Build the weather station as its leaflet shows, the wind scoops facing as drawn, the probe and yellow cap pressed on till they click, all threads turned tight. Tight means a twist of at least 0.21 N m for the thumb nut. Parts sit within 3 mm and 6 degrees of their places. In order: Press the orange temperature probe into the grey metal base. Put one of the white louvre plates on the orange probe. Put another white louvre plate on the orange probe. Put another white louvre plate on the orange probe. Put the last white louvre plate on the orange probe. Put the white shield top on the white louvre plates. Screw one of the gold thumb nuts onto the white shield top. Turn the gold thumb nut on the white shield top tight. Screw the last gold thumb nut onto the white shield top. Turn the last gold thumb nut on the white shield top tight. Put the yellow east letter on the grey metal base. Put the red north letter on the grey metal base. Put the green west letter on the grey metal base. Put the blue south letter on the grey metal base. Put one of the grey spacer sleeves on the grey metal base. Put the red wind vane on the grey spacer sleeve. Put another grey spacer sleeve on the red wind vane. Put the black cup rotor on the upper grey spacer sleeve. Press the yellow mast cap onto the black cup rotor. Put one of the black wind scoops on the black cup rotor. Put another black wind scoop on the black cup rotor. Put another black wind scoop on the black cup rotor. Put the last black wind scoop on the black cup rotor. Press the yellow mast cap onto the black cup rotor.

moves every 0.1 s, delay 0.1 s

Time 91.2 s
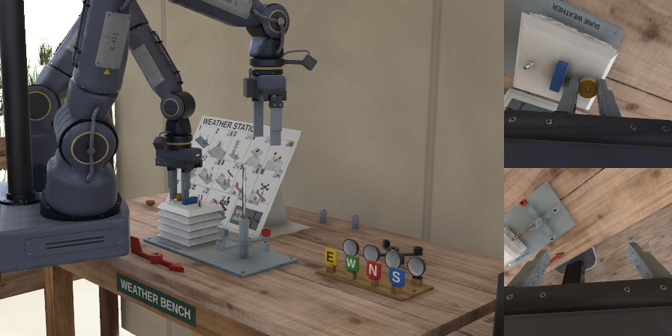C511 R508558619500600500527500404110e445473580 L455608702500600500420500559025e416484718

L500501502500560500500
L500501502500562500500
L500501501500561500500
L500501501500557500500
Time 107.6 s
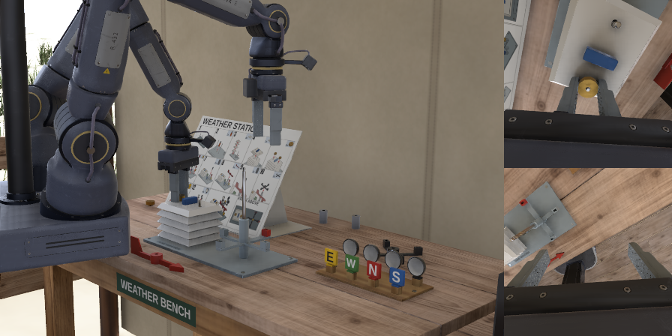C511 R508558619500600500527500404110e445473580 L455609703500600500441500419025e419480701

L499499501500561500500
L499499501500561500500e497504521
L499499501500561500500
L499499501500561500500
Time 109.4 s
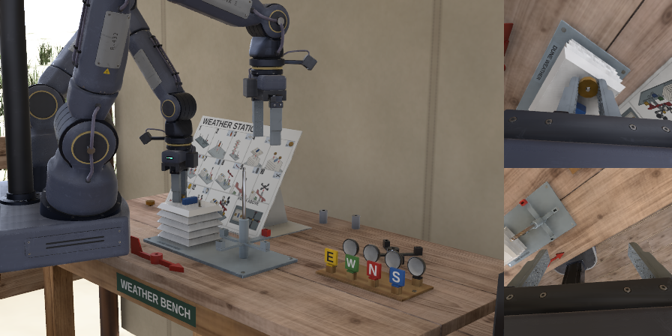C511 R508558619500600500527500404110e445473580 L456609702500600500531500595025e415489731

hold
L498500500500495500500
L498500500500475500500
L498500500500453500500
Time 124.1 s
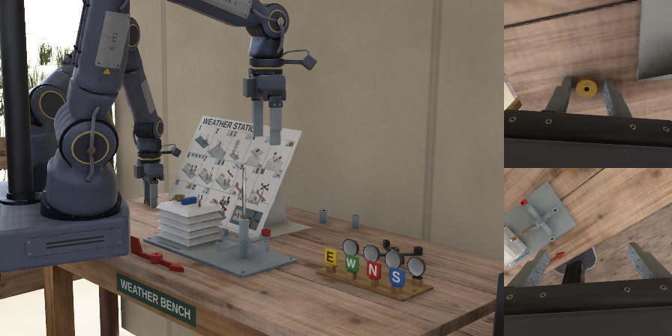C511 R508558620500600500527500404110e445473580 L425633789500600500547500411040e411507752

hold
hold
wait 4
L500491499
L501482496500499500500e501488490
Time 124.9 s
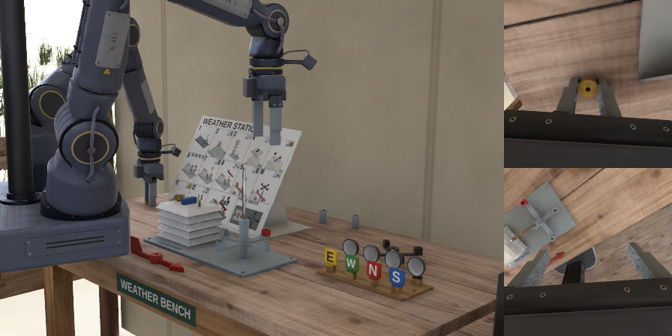C511 R508558620500600500527500404110e445473580 L425633789500600500547500411026e411507752

L506471484500493500500e504477478
L513464469500486500500
L519461455500481500500
L521463449500478500500
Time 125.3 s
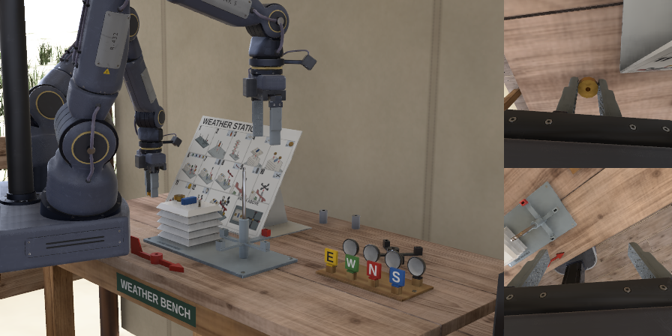C511 R508558620500600500527500404110e445473580 L428623783500600500555500416026e412498744

L523466445500476500500
L523469444499475500500
L524473443499475500500
L524475442499474500500e507483444
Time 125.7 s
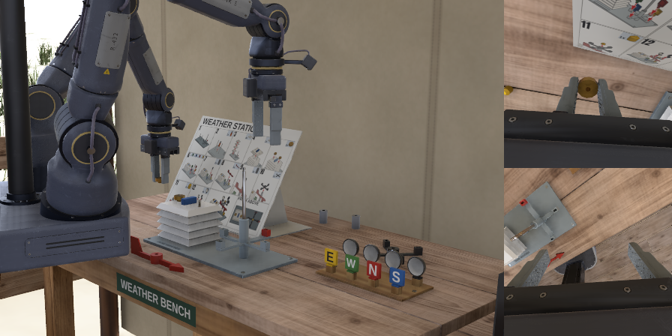C511 R508558619500600500527500404110e445473580 L437609761500600500579500439026e415485723

L525479440500473500500e508488442
L526483439500473500500
L526486437500473500500
L526489438500473500500
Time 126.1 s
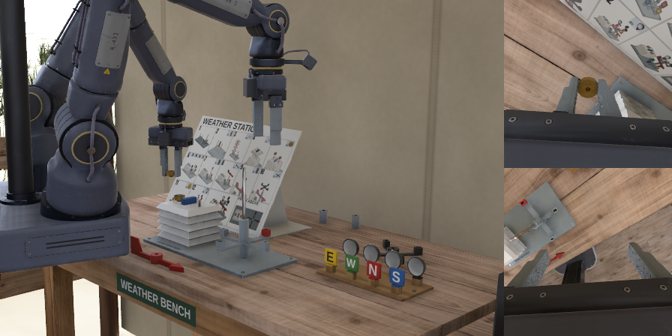C511 R508558619500600500527500404110e445473580 L448600737500600500596500473026e417479700

L526492437500472500500
L527495437499472500500
L526497438499472499500
L525499440499473499500e500517447
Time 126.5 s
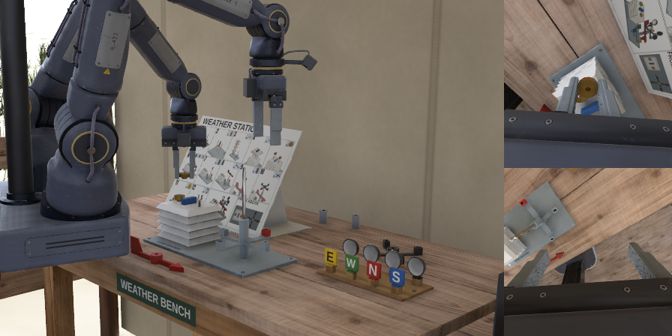C511 R508558619500600500527500404110e445473580 L459597711499600501599501512026e418481676

L521504448500476499500
L516508460500482500500
L509513479499490500500
L503515493
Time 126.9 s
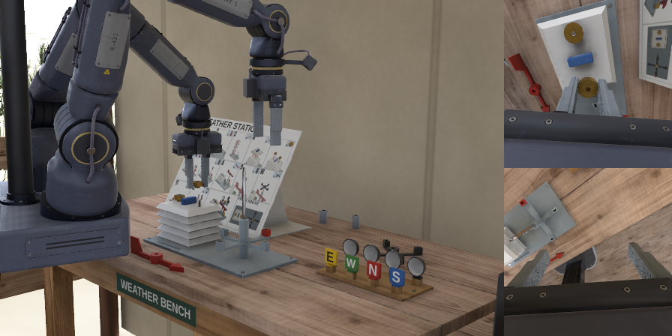C511 R508558619500600500527500404110e445473580 L468598690500600501590500544026e419488657

L499511501
hold
hold
hold
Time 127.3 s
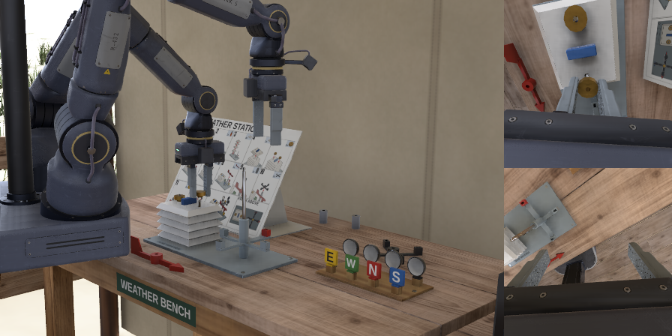C511 R508558619500600500527500404110e445473580 L469603688500600500588500547026e421490657

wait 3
L498499501
hold
hold
L499500501
hold
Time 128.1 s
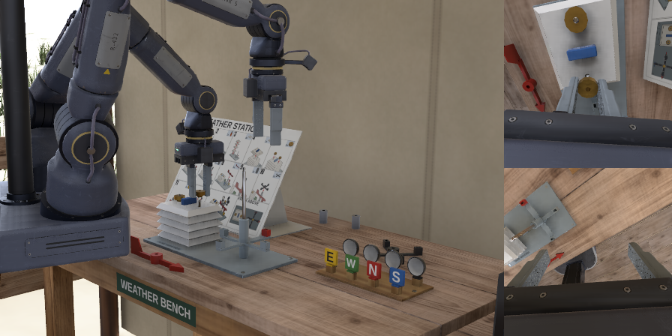C511 R508558619500600500527500404110e445473580 L469603688500600500588500547026e421490657

L499501501
L498504500
L498507500
L499507501
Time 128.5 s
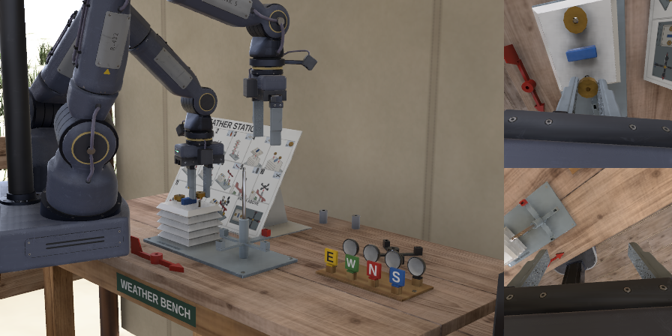C511 R508558619500600500527500404110e445473580 L469604688500600500589500547026e422491657

L499505501
hold
hold
L499500500
hold
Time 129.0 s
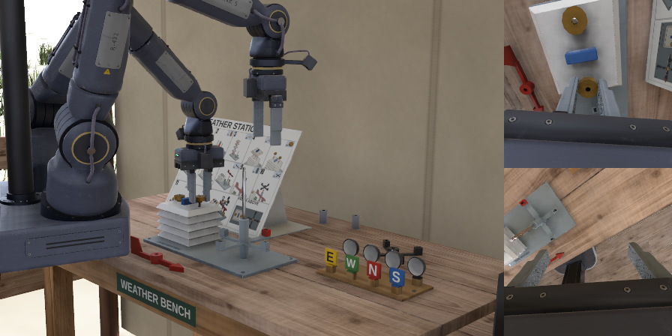C511 R508558619500600500527500404110e445473580 L469606688500600500588500547026e423492657

L499502500
L499505501
L499506501500513500500
L499504501500536500500
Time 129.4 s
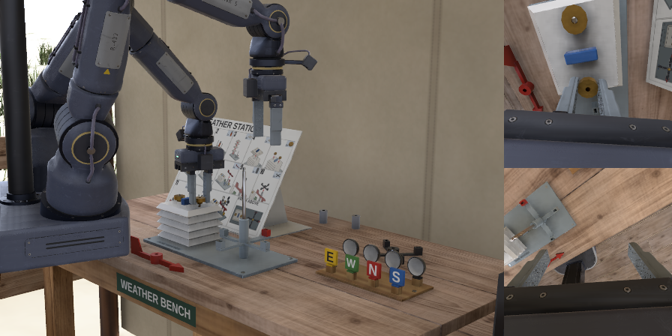C511 R508558619500600500527500404110e445473580 L469607688500600500589500547026e424492657

L499501501500553499500
L499501501500559499500
L499501501500561500500e501491526
L499501501500562500500
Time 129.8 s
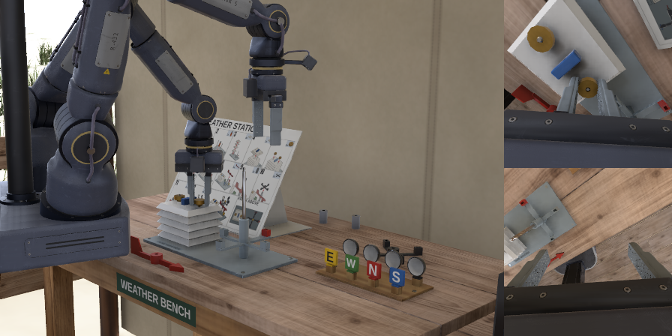C511 R508558619500600500527500404110e445473580 L469608688500600500599500484025e425488666

L499501501500561500500
L498501501500561500500
L498501501500561500500
L498501501500561500500
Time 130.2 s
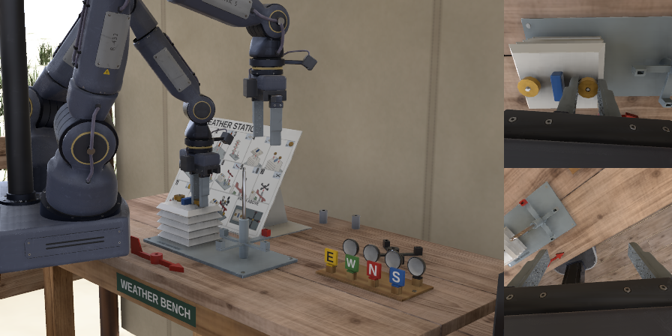C511 R508558619500600500527500404110e445473580 L469608688500600500551500414025e425485677

L498501501500561500500
L498501501500560500500e502500525
L498501501500562500500
L498501501500561500500
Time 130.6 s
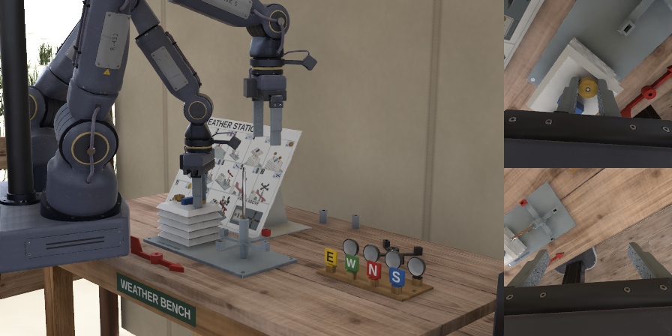C511 R508558619500600500527500404110e445473580 L469608688500600500467500406025e425484689

L498501502500562500500
L498501502500561500500
L499501502500561500500e503505523
L499501502500561500500
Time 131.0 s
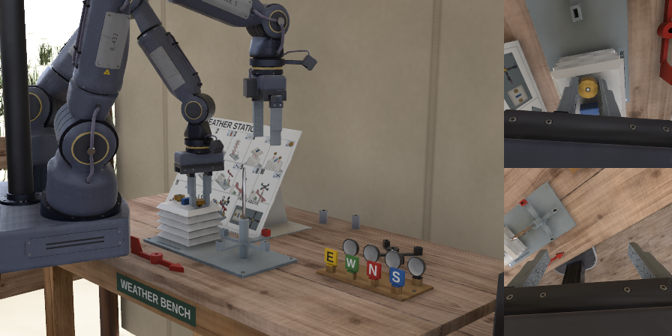C511 R508558619500600500527500404110e445473580 L469608688500600500407500464025e426485700

L499501502500560500500
L499501502500562500500
L499501502500561500500
L499501502500560500500
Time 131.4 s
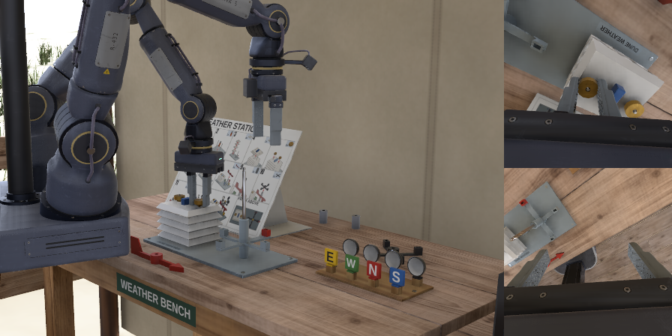C511 R508558619500600500527500404110e445473580 L469608688500600500413500549025e426487710

L499501502500562500500
L499501502500562500500e502510520
L499501502500560500500
L499501501500562500500
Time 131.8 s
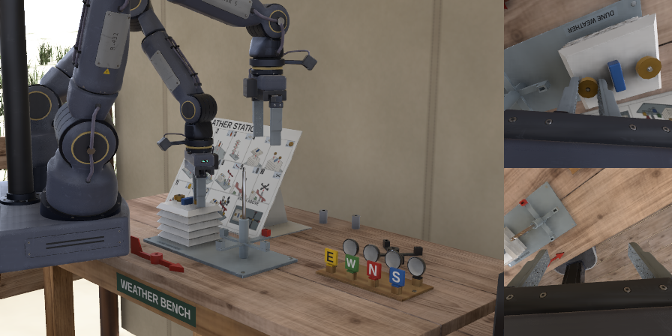C511 R508558619500600500527500404110e445473580 L469608688500600500480500598025e426491719

L500501501500548500500
L500501501500524500500
hold
L500501501500501500500
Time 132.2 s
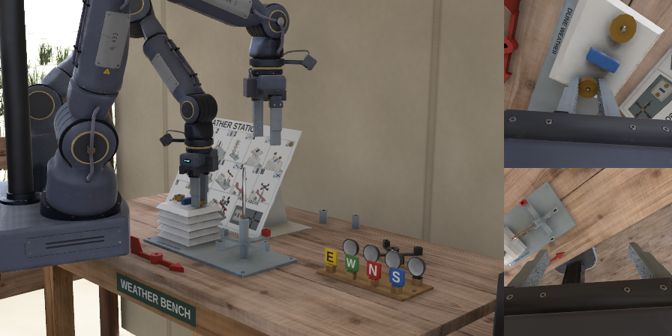C511 R508558619500600500527500404110e445473580 L469608688500600500543500590025e427495725

hold
hold
L499501501500499500510
L499501501500499500509
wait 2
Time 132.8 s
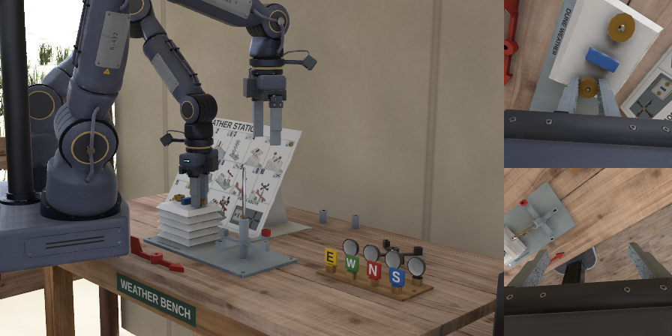C511 R508558619500600500527500404110e445473580 L469608688500600500544500590025e427495725

hold
hold
L499499500500487499500
L499499500500464500500
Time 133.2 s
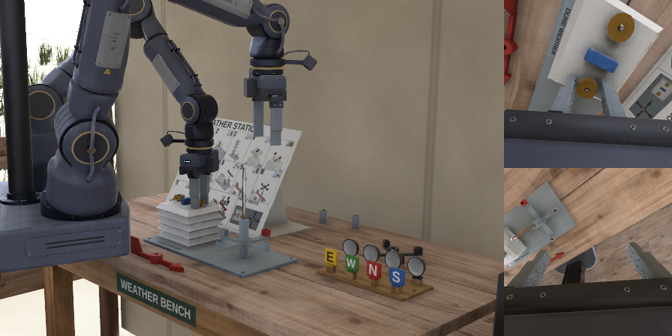C511 R508558619500600500527500404110e445473580 L469609688500600500544500590034e427495725

L499499500500446500500
L499499500500440500500
L498499500500439500500
L499500500500438500500e500490475
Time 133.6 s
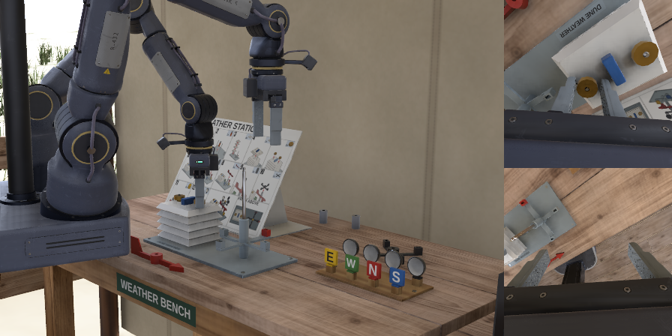C511 R508558619500600500527500404110e445473580 L469608688500600500482500598034e427492719

L499500500501439500500
L499499500501440500500
L499499500500439500500
L499499500500439500500
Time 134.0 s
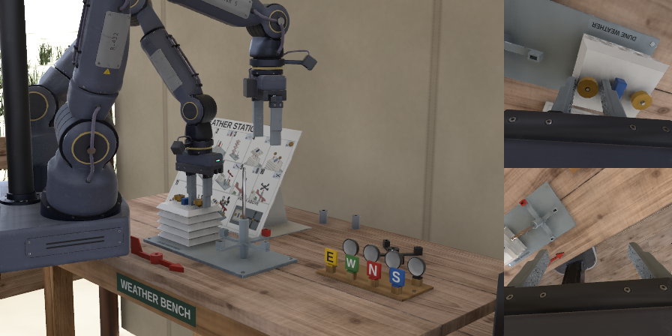C511 R508558619500600500527500404110e445473580 L469608688500600500413500549034e426487709

L499499500500439500500
L499499500500439500500
L499500501500440500500e499497473
L499500500500439500500
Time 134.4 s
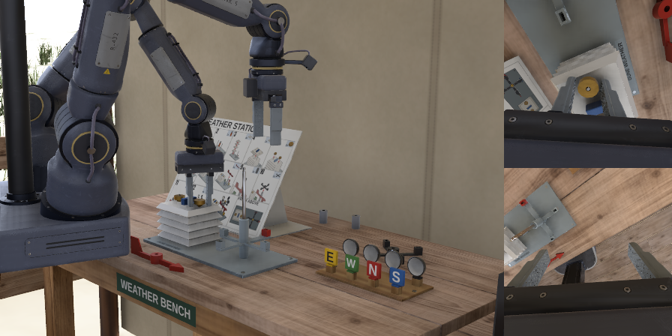C511 R508558619500600500527500404110e445473580 L469608688500600500406500465034e426485700

L498499500500439500500
L498499500500439500500
L499500501500440500500
L499500500500441500500
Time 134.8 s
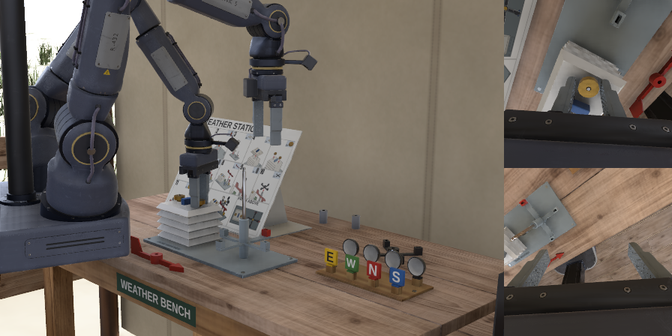C511 R508558619500600500527500404110e445474580 L469608688500600500468500405034e425484689

L499499500500439500500
L498499500500440500500
L499500501500439500500e500506469
L499500500500439500500
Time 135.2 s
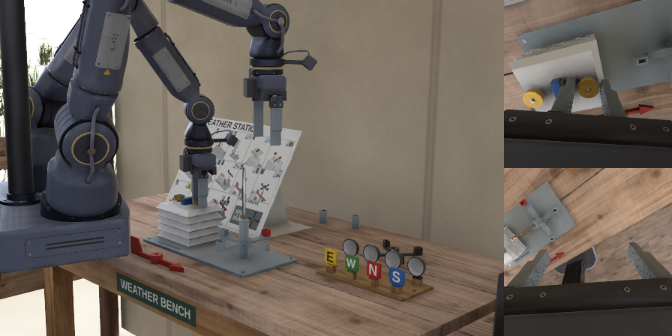C511 R508558619500600500527500404110e445474580 L469608688500600500550500414034e425485679

L499499500500440500500
L499499500500439500500
L499500501500440500500
L499500501500440500500
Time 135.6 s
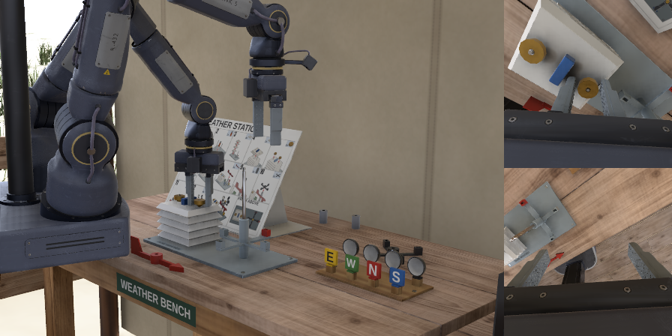C511 R508558619500600500527500404110e445474580 L469608688500600500599500484034e425489666

L498499501500439500500
L498499500500440500500e500516470
L498500500500440500500
L499500500500440500500
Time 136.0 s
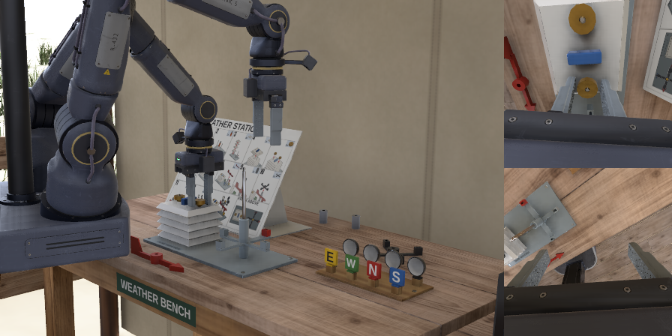C511 R508558619500600500527500404110e445473580 L469608688500600500576500565034e425494655

L499500500500439500500
L499499501500439500500
L499499500500453500500e499516482
L499499501500474500500
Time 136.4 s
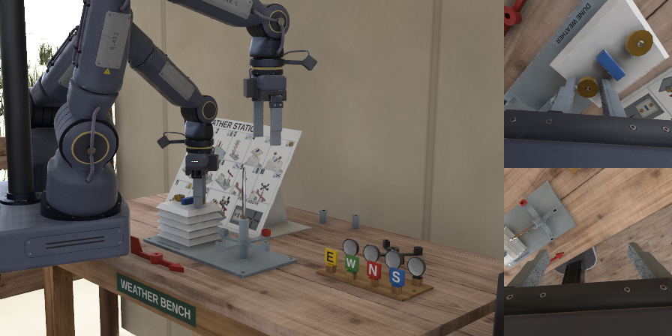C511 R508558619500600500527500404110e445473580 L469608688500600500501500600034e425501645

hold
hold
hold
L498500500501501500466
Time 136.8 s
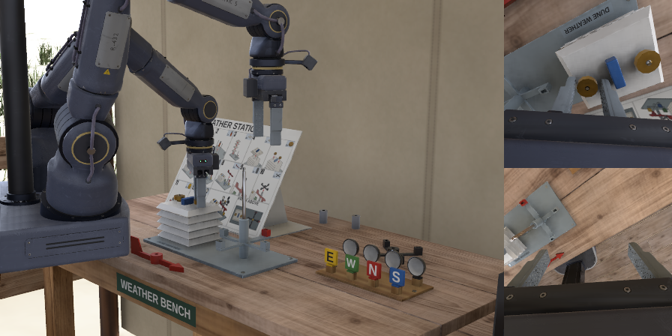C511 R508558619500600500527500404110e445473580 L469608688500600500478500597034e425504643

hold
L499500500500500500500
hold
hold
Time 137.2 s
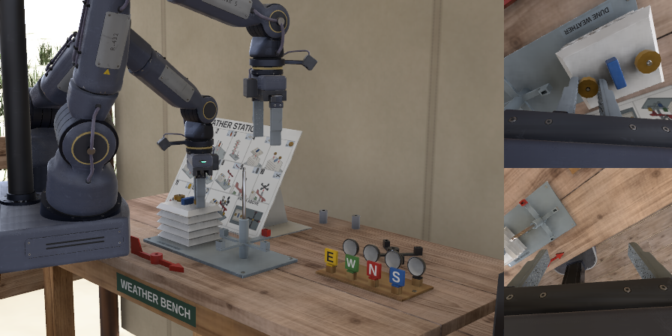C511 R508558619500600500527500404110e445473580 L469608688500600500478500598026e425504642

hold
L499499501500513499500
L499500501500536499500
L499500501500554500500
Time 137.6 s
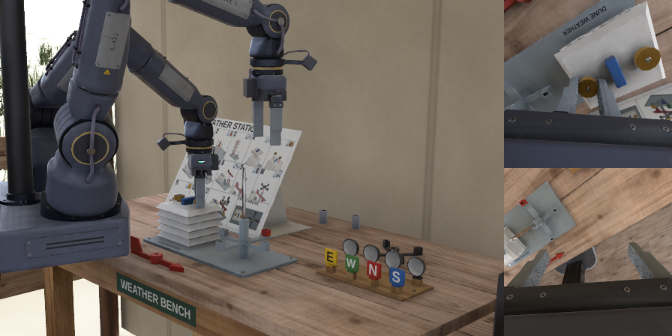C511 R508558619500600500527500404110e445473580 L469608688500600500491500600025e425503643

L499500501500560500500
L499500501500560500500e501484522
L499500501500561500500
L499500501500562500500
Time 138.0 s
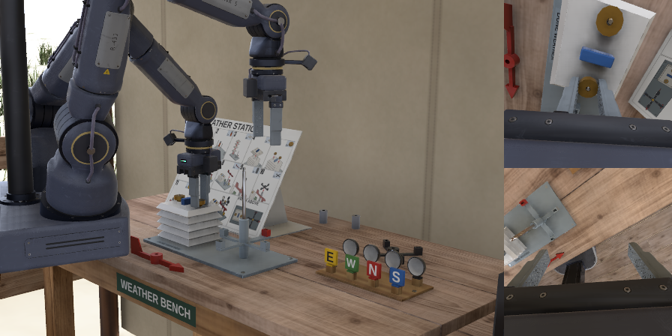C511 R508558619500600500527500404110e445473580 L469608688500600500568500573025e425496652

L499500501500560500500
L499500501500560500500
L499500502500559500500e501489526
L499500502500559500500
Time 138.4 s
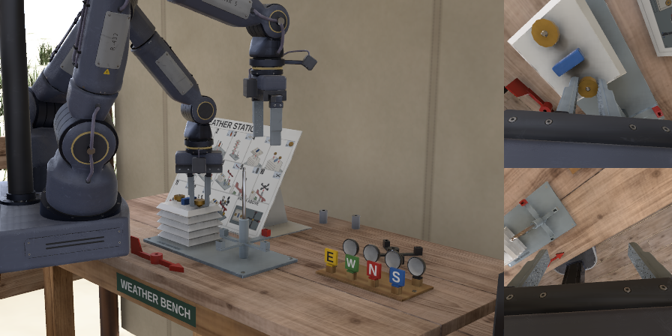C511 R508558619500600500527500404110e445473580 L469608688500600500600500495025e425490663

L499500502500561500500
L499500502500561500500
L499500502500561500500
L499500501500560500500
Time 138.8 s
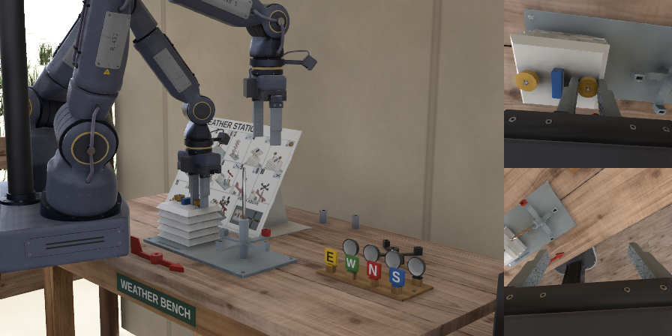C511 R508558619500600500527500404110e445473580 L469608688500600500561500421025e425486675

L499500501500560500500
L499500501500561500500e501498524
L499500501500561500500
L499500501500561500500
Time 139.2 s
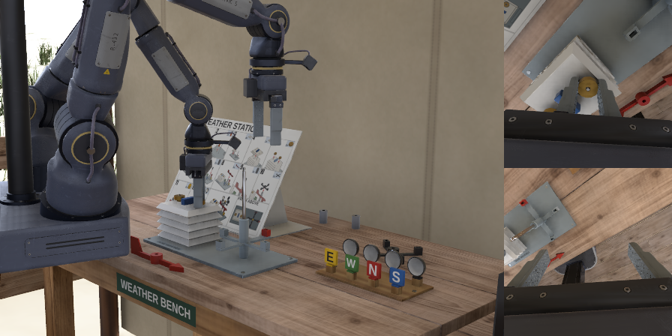C511 R508558619500600500527500404110e445473580 L469608688500600500480500402025e425484686

L499500501500560500500
L499500501500560500500
L499500501500560500500
L499500501500561500500
